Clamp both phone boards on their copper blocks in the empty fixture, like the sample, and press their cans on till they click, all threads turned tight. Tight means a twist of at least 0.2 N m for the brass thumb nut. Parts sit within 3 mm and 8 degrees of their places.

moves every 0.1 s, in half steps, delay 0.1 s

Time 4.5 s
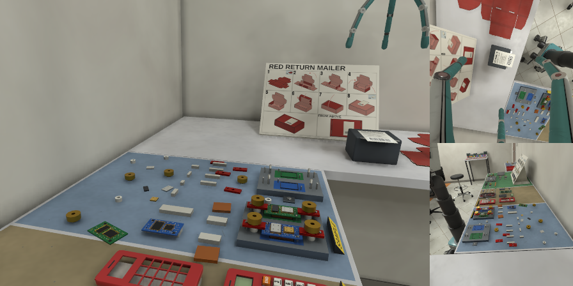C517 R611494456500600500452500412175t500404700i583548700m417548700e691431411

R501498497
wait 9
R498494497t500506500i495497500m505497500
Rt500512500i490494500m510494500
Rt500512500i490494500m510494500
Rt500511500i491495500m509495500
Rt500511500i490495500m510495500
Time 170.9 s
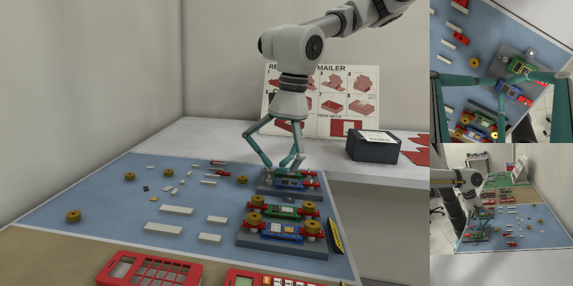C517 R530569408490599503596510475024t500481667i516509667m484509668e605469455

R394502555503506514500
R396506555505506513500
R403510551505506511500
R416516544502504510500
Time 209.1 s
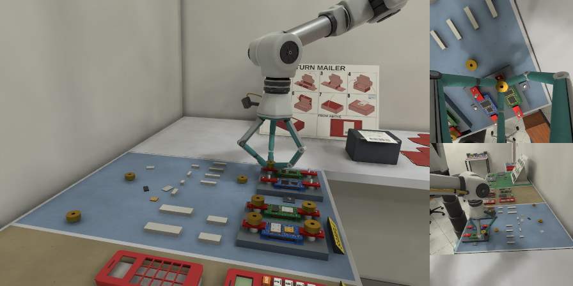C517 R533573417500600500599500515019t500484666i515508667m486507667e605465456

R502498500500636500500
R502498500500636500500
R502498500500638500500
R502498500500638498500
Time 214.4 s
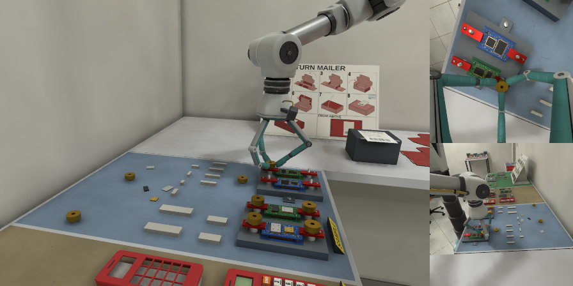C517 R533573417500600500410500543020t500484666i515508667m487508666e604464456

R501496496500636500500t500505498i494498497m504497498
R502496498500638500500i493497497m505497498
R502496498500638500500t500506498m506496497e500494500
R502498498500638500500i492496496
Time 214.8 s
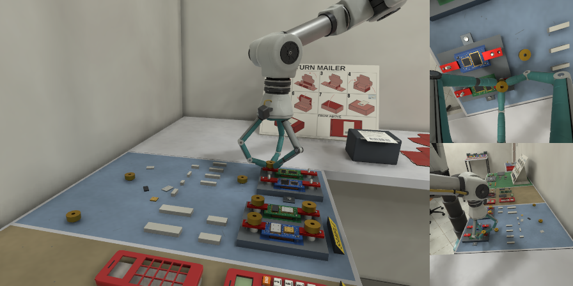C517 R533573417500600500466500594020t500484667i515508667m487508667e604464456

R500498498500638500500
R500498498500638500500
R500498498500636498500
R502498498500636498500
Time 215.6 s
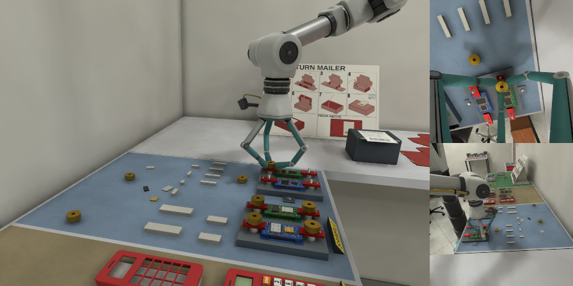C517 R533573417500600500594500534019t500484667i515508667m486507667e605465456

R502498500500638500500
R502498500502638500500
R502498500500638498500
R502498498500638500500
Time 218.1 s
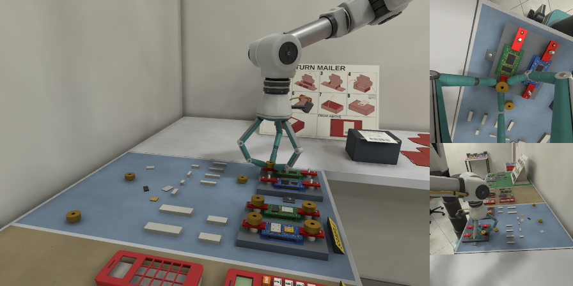C517 R533573418500600500469500405025t500482667i517510668m484509667e606466456

R501498496500354500500
R501498496500354500500t500499501
R499498496500356502500
R499496496500356502500
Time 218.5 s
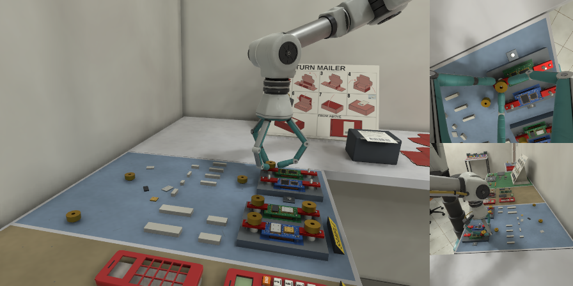C517 R533573417500600500558500419030t500479667i519511668m482511667e605466456

R502498498500356502500t500499500
R503498497500354502500
R502498498500354502500
R501496496500354502500
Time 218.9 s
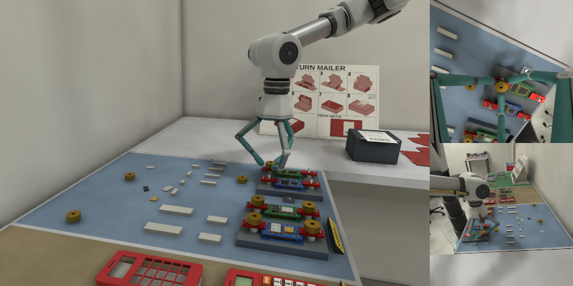C517 R533573417500600500598500478030t500478668i519511668m482511667e605465456

R501496496500356500500
R503498497500356500500
R503498497500356500500
R502498498500354502500
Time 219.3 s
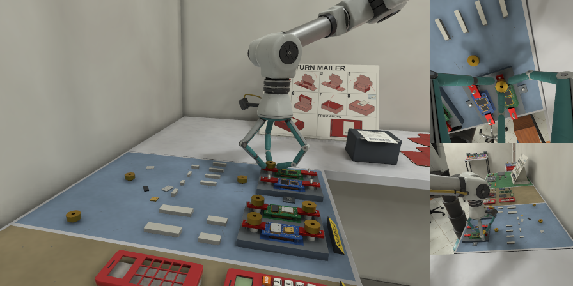C517 R533573417500600500576500565030t500478668i519511668m482511667e604465456

R502498498500354502500
R502498498500354502500
R502498498500354500500
R502496498500356500500
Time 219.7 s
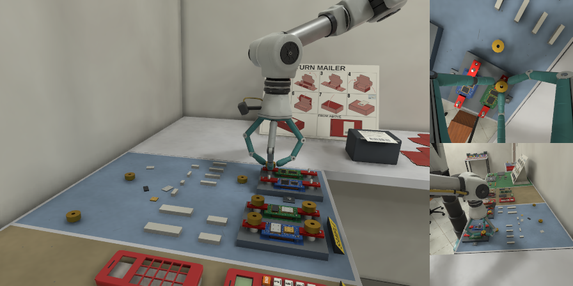C517 R533573417500600500513500599030t500478668i519511668m482511667e604464456

R502498498500356500500
R502498498500356500500
R502498498500354500500
R502498500500354500500
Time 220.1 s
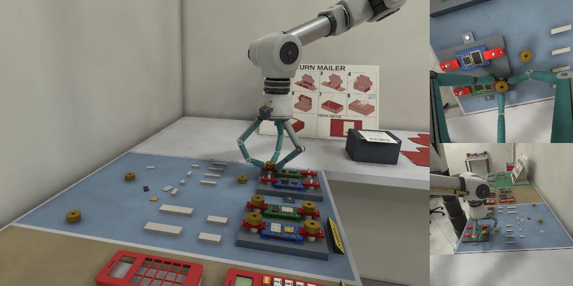C517 R533573417500600500436500577030t500478668i519511668m482511667e604464456

R502498498500360500500t500503500i497498500m502499500
R502496498500384500500t500505500i495497500m504498500e497486503
R502496498500416500500t500505500
R500496498500470500500t500501500i498499499m501499500
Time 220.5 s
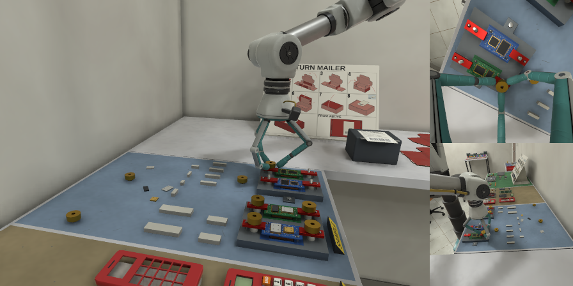C517 R533573417500600500401500513023t500482667i516509668m484509667e604464456

R502498498500522500500t500502498i496498497m503498498
R502498498500574500500t500503497i495497496m504498497
R502498498500608500500t500503499i496498498m503498499
R502498498500628500500t500503499i495498498m503498499
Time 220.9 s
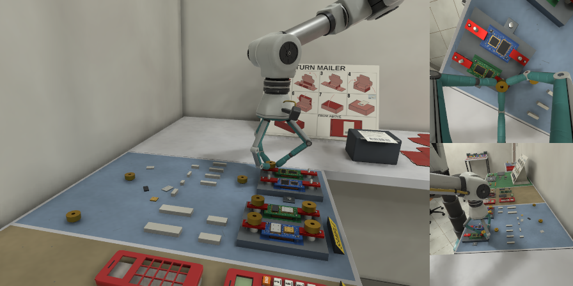C517 R533573417501600500406501534021t500483666i515508667m486508666e603463456

R502496498500634500500i494498498m503497499
R502498498500636500500t500504498i493497497m504497498
R502498498500638500500t500505498m505497498
R502498498500638500500t500506497i492497496m505497497
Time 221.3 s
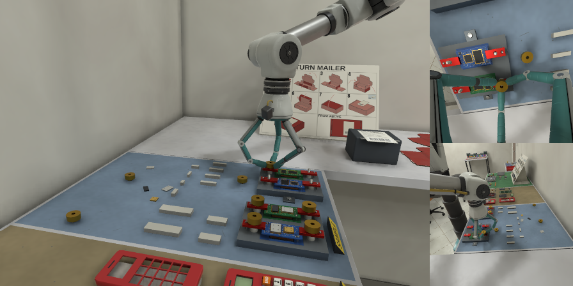C517 R533573417500600500448500585020t500483667i515508667m486508666e604463456

R502498498500638500500i492497496m506496497
R502498498500638500500
R502498498500638500500
R502498498500638500500
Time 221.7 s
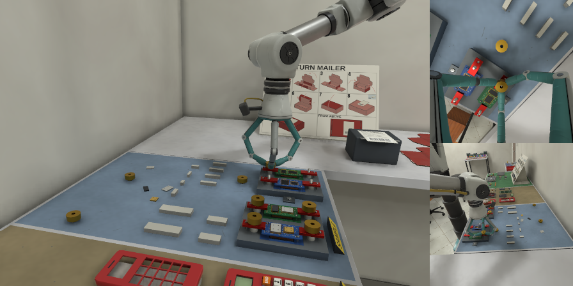C517 R533573417500600500524500597019t500484667i515508667m486508666e604464456

R502498498500636500500
R502498498500636500500
R502498498500638498500
R502498498500638498500
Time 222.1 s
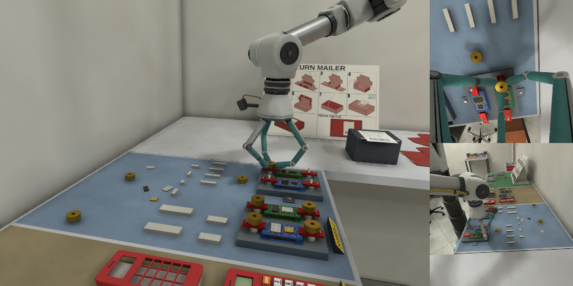C517 R533573417500600500585500552019t500484667i515508667m486508666e604464456

R502498498500638498500
R502498498502638500500
R502498498502638500500
R502496498500638500500
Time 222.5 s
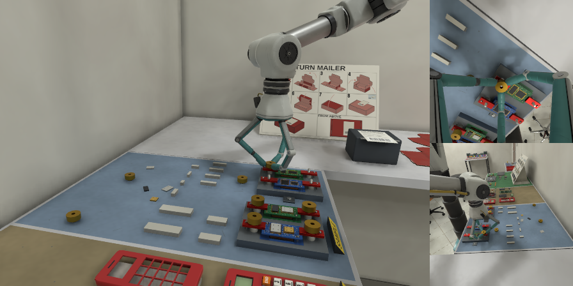C517 R533573417500600500597500476019t500484666i514508667m486508666e604465456

R502496498500636500500
R502496498500636500500
R502498498500636500500
R502498498500638500500
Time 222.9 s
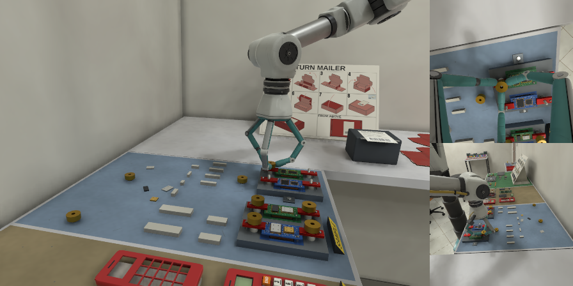C517 R533573417500600500552500415019t500484666i514508667m486508667e605466456

R502498498500638500500
R502498498500638500500
R502498498500636498500
R502498498500628498500
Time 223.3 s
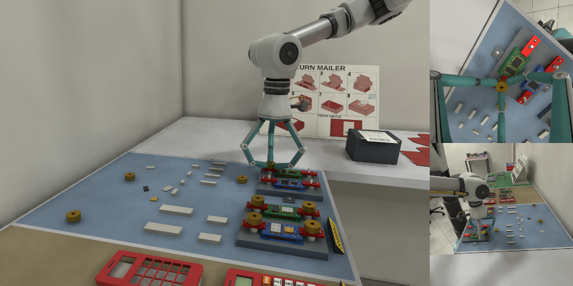C517 R533573417500600500477500403019t500484666i514508667m486508667e605466456

R502498498500612498500e500494502
R502498498502576500500
Rt500503499i494499497m504497497
hold
